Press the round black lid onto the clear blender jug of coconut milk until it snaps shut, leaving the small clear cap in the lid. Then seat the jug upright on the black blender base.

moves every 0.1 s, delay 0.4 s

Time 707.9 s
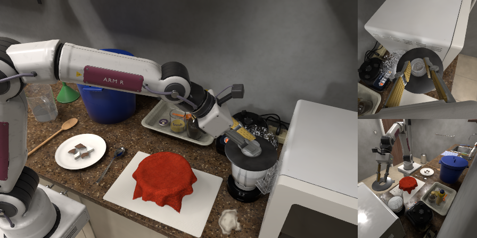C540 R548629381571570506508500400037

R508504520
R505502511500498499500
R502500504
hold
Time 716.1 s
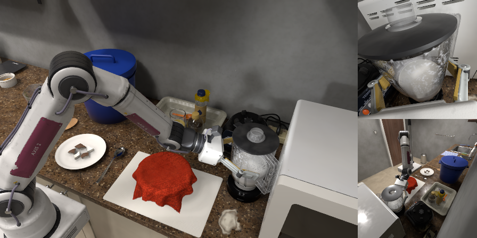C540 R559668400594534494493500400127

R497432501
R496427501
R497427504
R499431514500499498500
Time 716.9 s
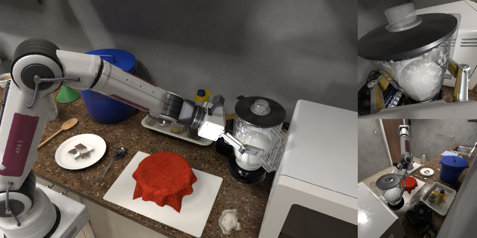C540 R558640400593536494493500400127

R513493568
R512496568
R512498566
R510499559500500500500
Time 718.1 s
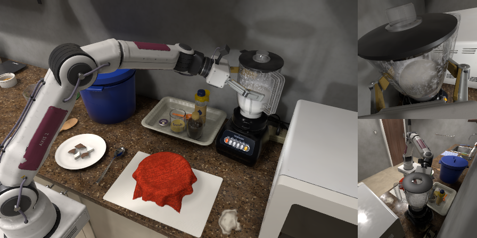C540 R567628447593535493493500400127

hold
hold
R499499500500500499500
R499501501
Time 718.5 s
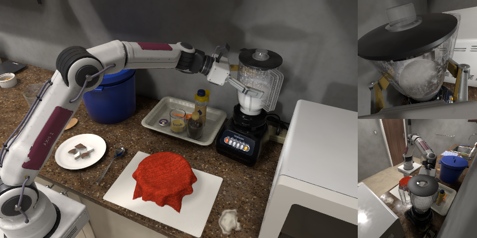C540 R568629453594535494493500400127

R499504501
R499506501
R499507500
R499508500
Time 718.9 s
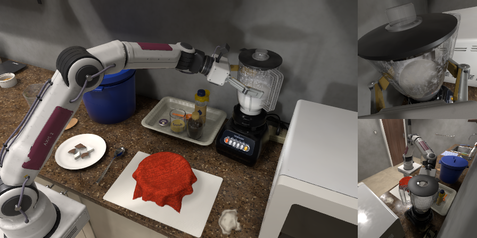C540 R568629453594534494493500400127

R499508500
R499508500
R499507500
R499506500
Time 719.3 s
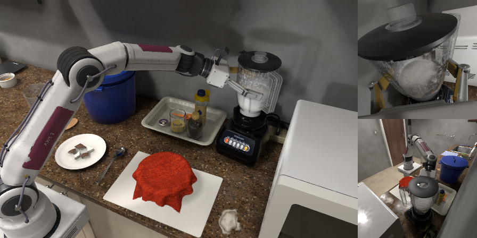C540 R568632453594534494493500400127

R499504500
R499504500
hold
R499504500
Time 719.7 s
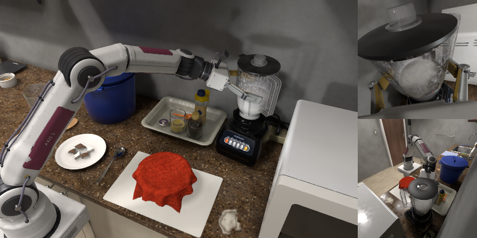C540 R568635453594534494493500400127

hold
hold
R499502500
R499502500500500500517
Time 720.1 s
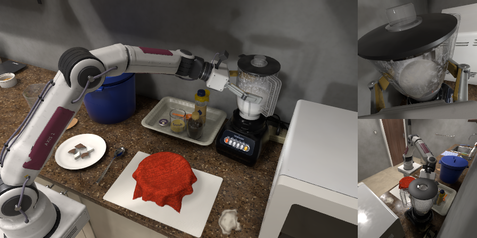C540 R568635453594534494493501400127

hold
R499501500
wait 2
R500503500
R499502500
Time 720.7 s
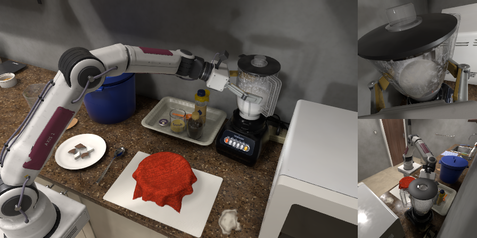C540 R568635453594534494493501400127

R493499500
R484495501
R472489502
R462485502
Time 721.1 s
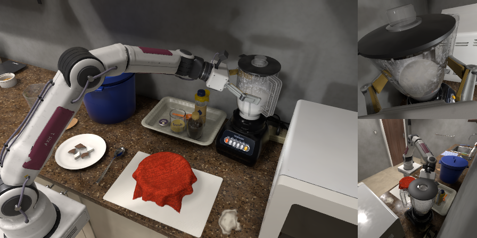C540 R568634453594534494493501400144

R454481502
R448479502
R449480502
R453482502
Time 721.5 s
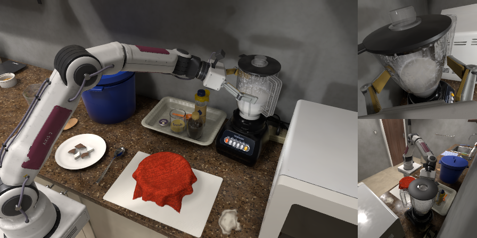C540 R564633453594534494493501400144

R463486501
R472489501
hold
R491496500
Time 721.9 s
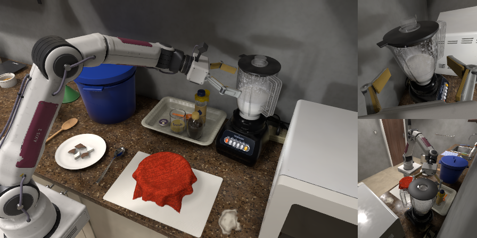C540 R550627454594533494494501400144

R497499500
hold
hold
hold
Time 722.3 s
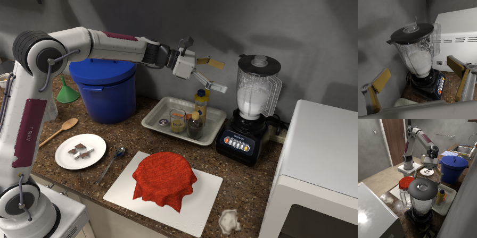C540 R540623455594534494493501400144

hold
hold
hold
hold
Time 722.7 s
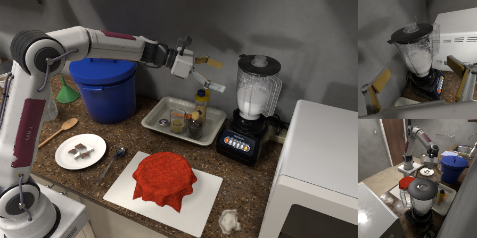C540 R539623455594534494493501400144

hold
hold
hold
hold
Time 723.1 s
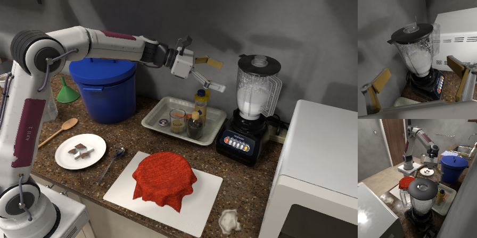C540 R539623455594534494493501400144

hold
hold
hold
hold
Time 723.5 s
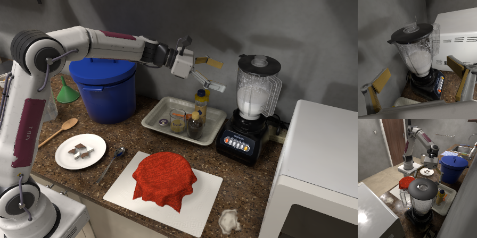C540 R539623455594534494493501400144

done
